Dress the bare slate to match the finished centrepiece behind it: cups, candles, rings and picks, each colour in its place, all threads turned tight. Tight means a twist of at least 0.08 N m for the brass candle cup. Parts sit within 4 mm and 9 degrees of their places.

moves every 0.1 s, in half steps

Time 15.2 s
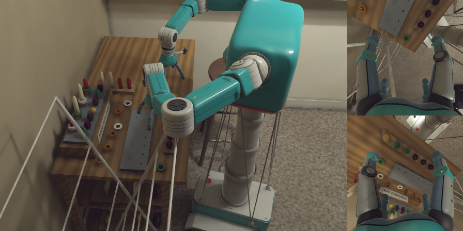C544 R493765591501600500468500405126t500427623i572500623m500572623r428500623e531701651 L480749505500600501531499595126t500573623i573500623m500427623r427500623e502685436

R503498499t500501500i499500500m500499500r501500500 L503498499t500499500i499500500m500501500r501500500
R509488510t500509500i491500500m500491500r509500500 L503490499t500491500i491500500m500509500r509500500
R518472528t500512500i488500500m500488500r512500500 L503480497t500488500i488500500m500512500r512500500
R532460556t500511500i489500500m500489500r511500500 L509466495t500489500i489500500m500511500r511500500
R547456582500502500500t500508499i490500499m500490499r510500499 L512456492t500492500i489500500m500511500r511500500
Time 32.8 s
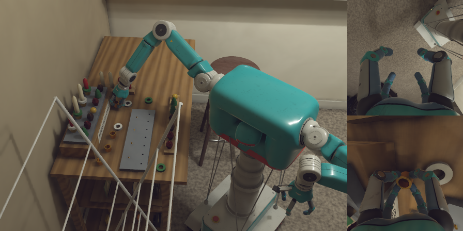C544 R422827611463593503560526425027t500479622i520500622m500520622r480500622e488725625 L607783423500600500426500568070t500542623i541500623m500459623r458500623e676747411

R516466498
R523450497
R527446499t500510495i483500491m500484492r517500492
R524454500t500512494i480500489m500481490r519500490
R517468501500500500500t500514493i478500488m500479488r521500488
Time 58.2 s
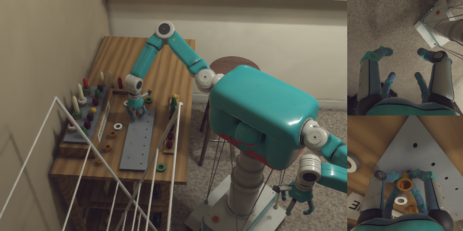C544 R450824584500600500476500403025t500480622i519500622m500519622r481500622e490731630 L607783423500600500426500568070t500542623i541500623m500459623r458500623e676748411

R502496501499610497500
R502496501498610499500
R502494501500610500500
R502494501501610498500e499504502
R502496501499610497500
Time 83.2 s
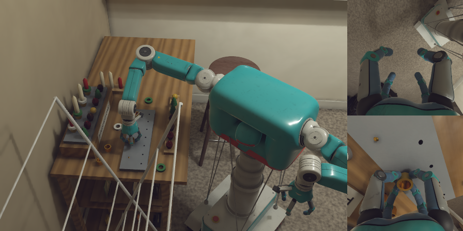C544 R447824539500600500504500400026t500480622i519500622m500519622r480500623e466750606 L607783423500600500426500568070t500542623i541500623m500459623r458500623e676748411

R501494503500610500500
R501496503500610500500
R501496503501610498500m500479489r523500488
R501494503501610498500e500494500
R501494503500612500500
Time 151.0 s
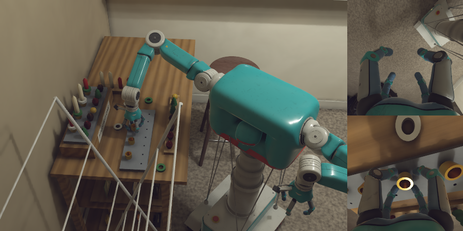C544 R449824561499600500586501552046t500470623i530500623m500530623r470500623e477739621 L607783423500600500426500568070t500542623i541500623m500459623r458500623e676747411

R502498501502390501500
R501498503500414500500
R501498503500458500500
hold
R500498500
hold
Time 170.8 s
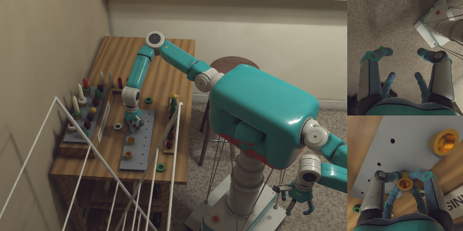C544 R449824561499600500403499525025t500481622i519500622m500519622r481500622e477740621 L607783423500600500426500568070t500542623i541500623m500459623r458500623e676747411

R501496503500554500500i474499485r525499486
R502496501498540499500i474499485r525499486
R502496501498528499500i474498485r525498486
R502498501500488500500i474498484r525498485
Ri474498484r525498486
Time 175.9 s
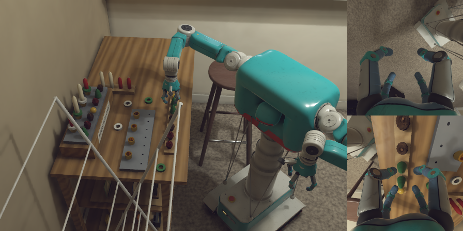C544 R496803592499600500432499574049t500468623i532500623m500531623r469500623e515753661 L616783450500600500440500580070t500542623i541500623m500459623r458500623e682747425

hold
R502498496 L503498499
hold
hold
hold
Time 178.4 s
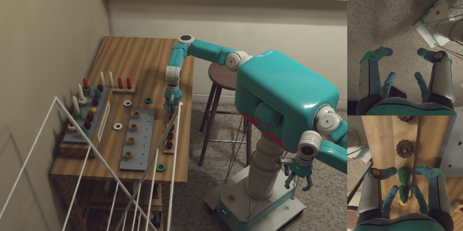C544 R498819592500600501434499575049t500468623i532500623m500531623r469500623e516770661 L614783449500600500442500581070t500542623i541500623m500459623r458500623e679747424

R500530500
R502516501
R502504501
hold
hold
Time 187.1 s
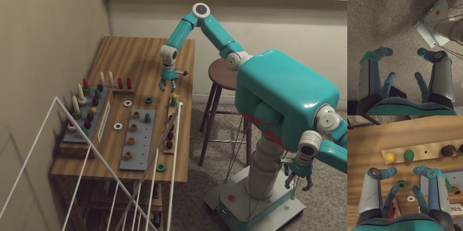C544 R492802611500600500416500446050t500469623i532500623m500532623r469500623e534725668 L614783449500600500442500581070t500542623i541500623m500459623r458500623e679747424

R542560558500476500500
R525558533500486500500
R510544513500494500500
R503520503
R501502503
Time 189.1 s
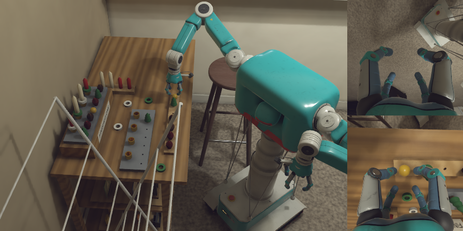C544 R499815621500600500425500434050t500469623i532500623m500532623r469500623e538729673 L614783449500600500442500581070t500542623i541500623m500459623r458500623e679747424

hold
hold
R503520499
R504540500
R504546500
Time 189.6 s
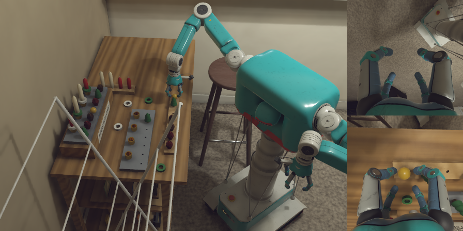C544 R500820621500600500425500434050t500469623i532500623m500532623r469500623e536731673 L614783449500600500442500581070t500542623i541500623m500459623r458500623e679747424

R502538501
R502520501
R500504500
hold
hold
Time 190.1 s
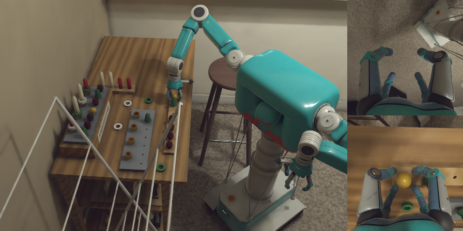C544 R500826621500600500425500434050t500469623i532500623m500532623r469500623e534733672 L614783449500600500442500581070t500542623i541500623m500459623r458500623e679747424

Rt500503500i496500500m500496500r503500500
Rt500511500i488500500m500489500r511500500
Rm500489500
Rt500506500i495500500m500495500r506500500
Rt500504498i492500497m500492497r508500497
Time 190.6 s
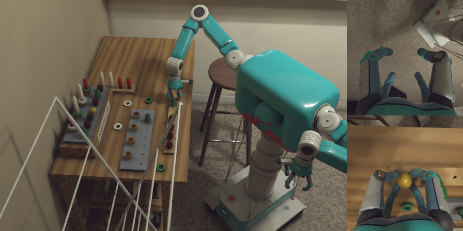C544 R500826621500600500425500434030t500478623i522500623m500522623r477500623e534733672 L614783449500600500442500581070t500542623i541500623m500459623r458500623e679747424

Rt500511495i483500492m500483492r517500493
Rt500517492i475500486m500475487r525500487
hold
R502494501
R500474500i477500488
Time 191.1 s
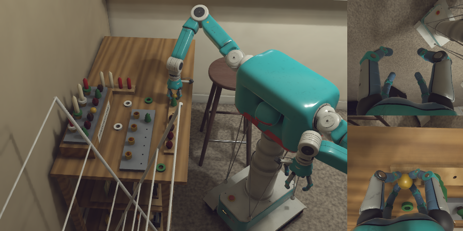C544 R500825621500600500425500434025t500481622i519500622m500519621r480500622e534732672 L614783449500600500442500581070t500542623i541500623m500459623r458500623e679747424

R499448497500498500500
R495422487500494500500
R487408470500490500500
R470416443500480500500
R459436420500472500500
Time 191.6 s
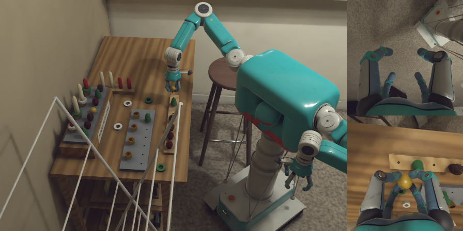C544 R497806614500600500431500428025t500481622i519500622m500519621r480500622e535731672 L614783449500600500442500581070t500542623i541500623m500459623r458500623e679747424

R450460406500466500500
R449480399500464500500
R448496396500464500500e408552420
R448506396500464500500e419544412
R447514398499464502500e430540406
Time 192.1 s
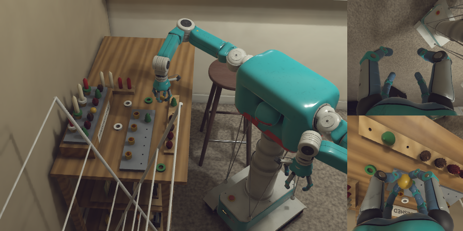C544 R483802587501600500458500409025t500481622i519500622m500519621r480500622e511744653 L614783449500600500442500581070t500542623i541500623m500459623r458500623e680747424

R449522399499466502500
R449526399499466502500
R450530401499466502500
R453534405499466502500
R456536413499470502500
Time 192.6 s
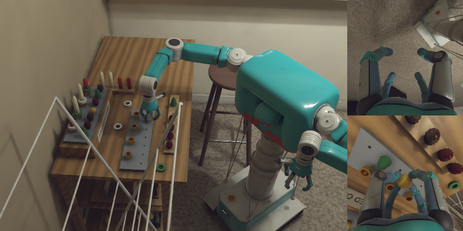C544 R469811559501600500490500401025t500481622i519500622m500519621r480500622e499755625 L614783449500600500442500581070t500542623i541500623m500459623r458500623e679747424

R466532433499476502500
R477526457499484502500
R488514482
Rm500479489
R502498501
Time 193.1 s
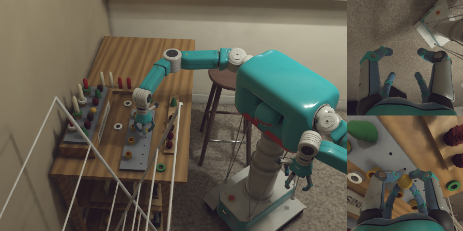C544 R463817548501600500502500400025t500481622i519500622m500519621r480500622e497759612 L614783449500600500442500581070t500542623i541500623m500459623r458500623e679747424

hold
hold
R501500503
R503504503
R503508503
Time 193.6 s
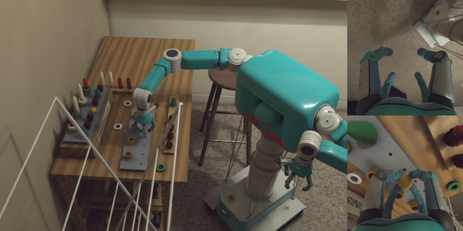C544 R464818549500600500502500400025t500481622i519500622m500519621r480500622e497760613 L614783449500600500442500581070t500542623i541500623m500459623r458500623e679747424

R503508503
R504508502
R504506502
R502506501
R499506502
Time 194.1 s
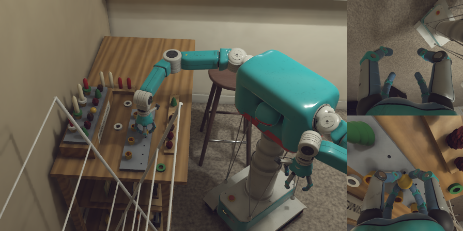C544 R464820549500600500502500400025t500481622i519500622m500519621r480500622e498761613 L614783449500600500442500581070t500542623i541500623m500459623r458500623e679747424

R502508501
R502508501
R502504501
R502502501
R502502501
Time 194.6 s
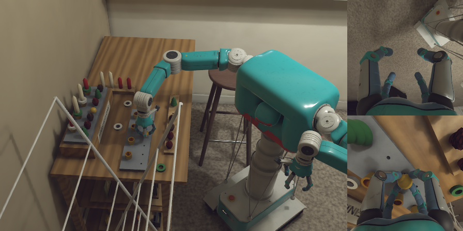C544 R464823549500600500502500400025t500481622i519500622m500519621r480500622e498762613 L614783449500600500442500581070t500542623i541500623m500459623r458500623e679747424

R502504501
R500504500
R500504500
R502506501
R501506503
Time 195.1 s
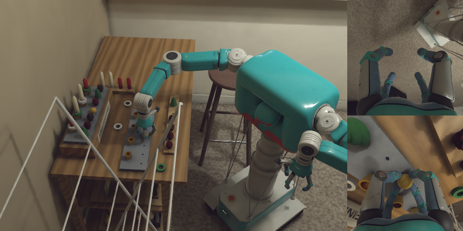C544 R464825549500600500502500400025t500481622i519500622m500519621r480500622e498763613 L614783449500600500442500581070t500542623i541500623m500459623r458500623e679747424

R502506501
R500504500
R500504500t500515492i477499487m499479490r523499487
R501502503
hold
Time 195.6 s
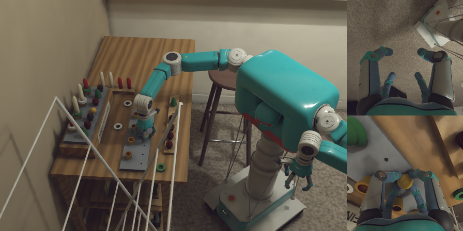C544 R464826549500600500502500400025t500481622i519500622m500519622r480500622e498764613 L614783449500600500442500581070t500542623i541500623m500459623r458500623e679747424

hold
Rt500511494i482499491m499484492r518499491
Rt500504499i494500498m500494498r506500498
Rt500499500i501500500m500501500r499500500
Rt500498500i502500500m500502500r498500500
Rt500497500i503500500m500503500r497500500
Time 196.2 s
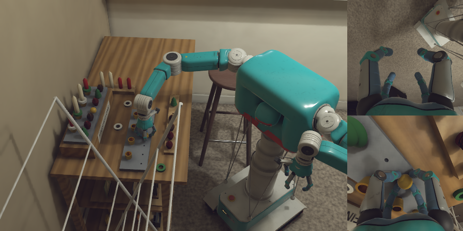C544 R464827549500600500502500400028t500479622i521500622m500521622r478500622e498764613 L614783449500600500442500581070t500542623i541500623m500459623r458500623e679747424

Rt500496500i504500500m500504500r497500500
Rt500490500i510500500m500510500r491500500
Rt500491501i510500501m500509501r492500501
Rt500493501m500507501r493500501
Rm500504501
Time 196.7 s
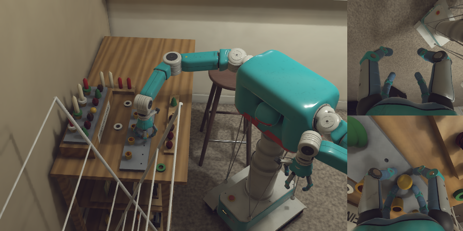C544 R464827549500600500502500400048t500469623i531500623m500530623r469500623e498764613 L614783449500600500442500581070t500542623i541500623m500459623r458500623e679747424

R500494500i502500500e499490497
R502474501500498500500t500499500
R505452502500496500500r499500500
R526436510500486500500
R548430519500470500500
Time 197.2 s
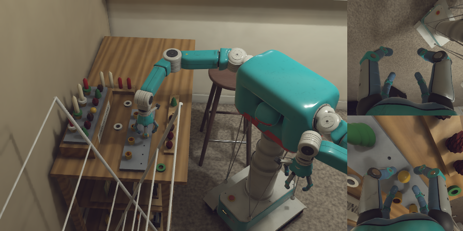C544 R466818550500600500507500400051t500467623i532500623m500532623r468500623e498759615 L614783449500600500442500581070t500542623i541500623m500459623r458500623e679747424

R574440531500454500500
R595460538500442500500
R600480540500438500500
R595494538502440501500
R575506529503454499500
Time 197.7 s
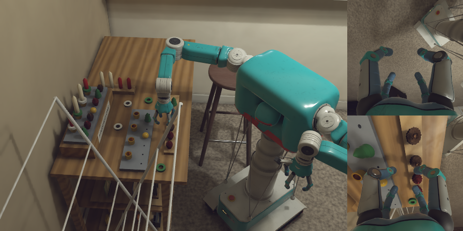C544 R489809559499600500555500417051t500467623i532500623m500532623r467500623e500754631 L614783449500600500442500581070t500542623i541500623m500459623r458500623e679747424

R548512519501470498500e506496520
R522508510
R507502503500496500500
hold
hold
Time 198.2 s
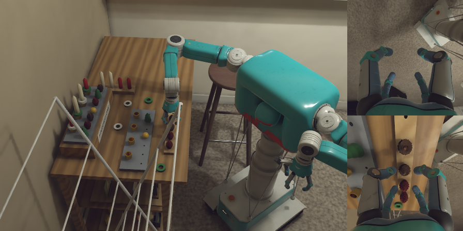C544 R496811562500600500566500425051t500467623i532500623m500532623r467500623e501753634 L614783449500600500442500581070t500542623i541500623m500459623r458500623e679747424

R500512500
R498530499
R497542501
R499544502
R502536501
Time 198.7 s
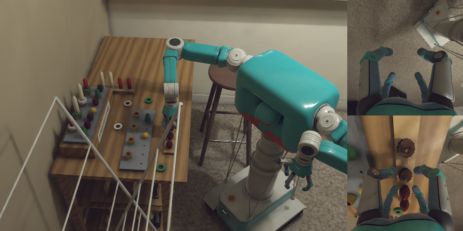C544 R495820562500600500566500425051t500467623i532500623m500532623r467500623e501757633 L614783449500600500442500581070t500542623i541500623m500459623r458500623e679747424

R502526501
R502512501
hold
hold
Rt500504500i496500500m500495500r504500500
Rt500512500i488500500m500488500r512500500
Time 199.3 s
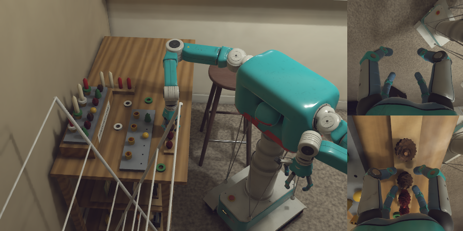C544 R495824562500600500566500425047t500469623i531500623m500530623r469500623e501759633 L614783449500600500442500581070t500542623i541500623m500459623r458500623e679747424

R500498500r512500500
Rt500503500i496500499m500495499r505500499
Rt500508497i487500495m500486495r514500495
Rt500514493i479500490m500478489r521500490
R502492501t500518492i476500488m500475487r524500488
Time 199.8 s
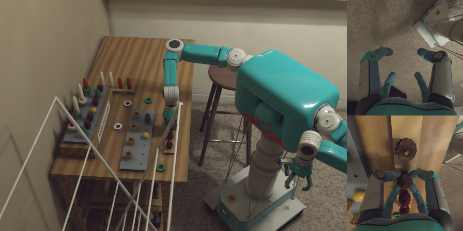C544 R495824562500600500566500425028t500478622i521500622m500520622r480500622e501759633 L614783449500600500442500581070t500542623i541500623m500459623r458500623e679747424

R500470500t500515493i480500490m500480490r519500490
R495444496t500512495i484500493m500485493r515500493
R474434480r514500493
R448438459r514500494
R423458437i485500493
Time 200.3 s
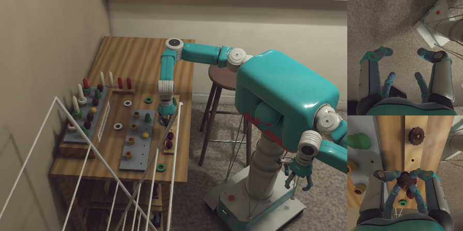C544 R487810555500600500566500425028t500478623i521500622m500520622r480500622e500755628 L614783449500600500442500581070t500542623i541500623m500459623r458500623e679747424

R407480424e485500406
R403502422500500500500
R406516426t500514494i482499492m500482492r517499492
R427526443t500515493i480499490m500480490r519499490
R452522461t500516492i479499489m500479489r520499489
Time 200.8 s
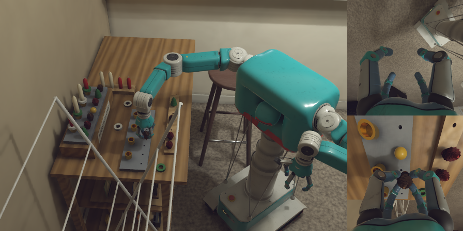C544 R464813537501600501566500425028t500478623i521500622m500520622r480500622e498758602 L614783449500600500442500581070t500542623i541500623m500459623r458500623e680747424

R477514483i479499490m500480489r519499490
Rt500513494i483499492m500483492r516499493
R499498502t500510496i486499495m500487494r512499495
Ri486499494r512499494
R502498501i486499494r513499494
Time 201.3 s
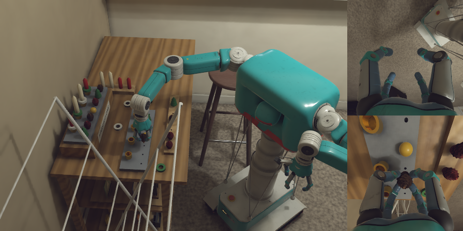C544 R462815535500600500566500425028t500478623i521500622m500520622r480500622e499759598 L614783449500600500442500581070t500542623i541500623m500459623r458500623e680747424

R502502501t500511495i486499494r512499494
R500506500i486499494r512499495
R500508500i486499494r512499495
R502508501i486499494r512499495
R502508501i486499494r512499495
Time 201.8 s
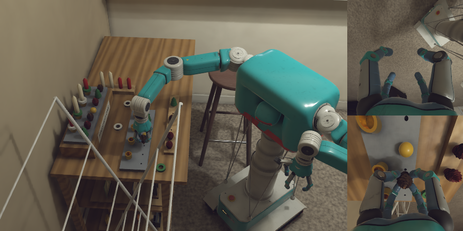C544 R462817535500600500566500425028t500478623i521500622m500520622r480500622e499760598 L614783449500600500442500581070t500542623i541500623m500459623r458500623e680747424

R503508499i486498494r512498495
R500506500i486498494m501487494r512498495
R500506500i486498494r512498495
R502508501i486498494m501487494r512498495
R502508501i486498494m501487494r512498495
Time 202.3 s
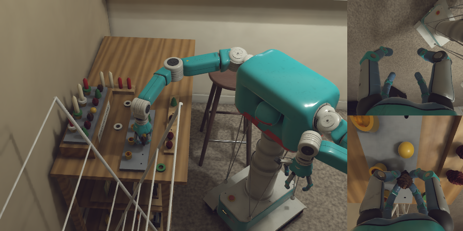C544 R462820535500600500566500425028t500478623i521500622m500520622r480500622e499762597 L614783449500600500442500581070t500542623i541500623m500459623r458500623e680747424

R502504501i486498494m501487494r512498495
R502502501i486498494m501487494r512498495
R502502501i486498494m501487494r512498495
R500504500i486498494m501487494r512498495
R500504500i486498494m501487494r512498495
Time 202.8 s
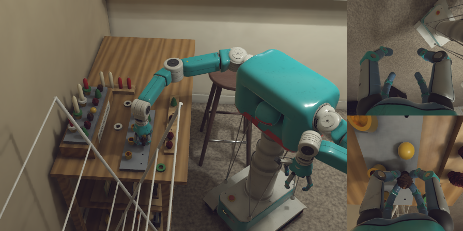C544 R462821535500600500566500425028t500478623i521500622m500520622r480500622e499762597 L614783449500600500442500581070t500542623i541500623m500459623r458500623e680747424

R502506501i486498494m501487494r512498495
R502506501i486498494m501487494r512498495
R500506500i486498494m501487494r512498495
R500506500i486498494m501487494r512498495
R502506501i486498494m501487494r512497495
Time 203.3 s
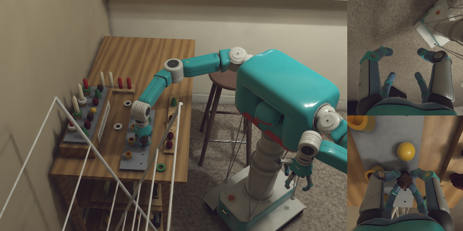C544 R462824535500600500566500425028t500478623i521500622m500520622r480500622e499764597 L614783449500600500442500581070t500542623i541500623m500459623r458500623e680747424

R500506500i486497494m501488494r512497495
R500506500t500512495i484497493m501485493r514497494
R500498500t500514493i481497491m501482491r517497492
Rt500515493i480497490m501481490r518497491
Ri480497490m501481490r518497491
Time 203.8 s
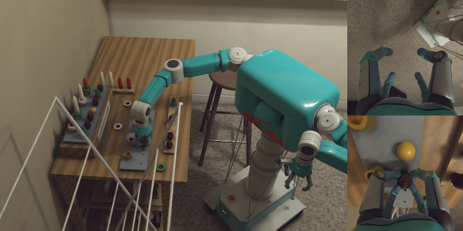C544 R462824535500600500566500425028t500478622i521500622m500520622r480500622e499764597 L614783449500600500442500581070t500542623i541500623m500459623r458500623e680747424

Ri480497490m501481490r517497491
Ri480497490m501481490r517497491
Ri480497490m501481490r517497491
Rt500511495i485498493m501486493r513498494
Rt500504498i495499498m500495498r505499498
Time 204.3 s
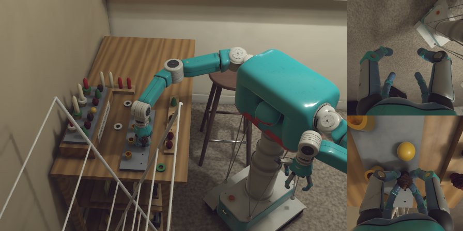C544 R462824535500600500566500425028t500478623i521500622m500520622r480500622e499764597 L614783449500600500442500581070t500542623i541500623m500459623r458500623e680747424

Rt500499500i501500500m500501500r499500500
Rt500498500i502500500m500502500r498500500
Rt500497500i503500500m500503500r497500500
Rt500496500i504500500m500504500r496500500
Rt500491500i509500500m500510500r490500500
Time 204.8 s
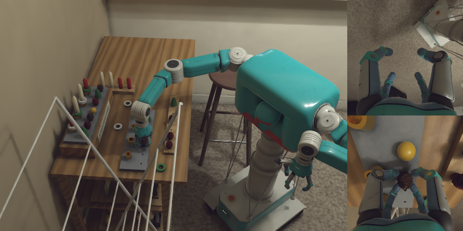C544 R462824535500600500566500425037t500473623i526500622m500524623r476500622e499764597 L614783449500600500442500581070t500542623i541500623m500459623r458500623e680747424

Rt500493501r491500501
Ri506500501r493500501
hold
R501492503m500502501
R503472503r499500500
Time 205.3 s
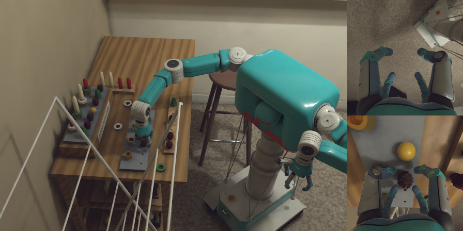C544 R462823535500600500566500425052t500467624i533500623m500532623r468500623e499764597 L614783449500600500442500581070t500542623i541500623m500459623r458500623e680747424

R508448508
R526436529
R546438553
R562452578
R574470590
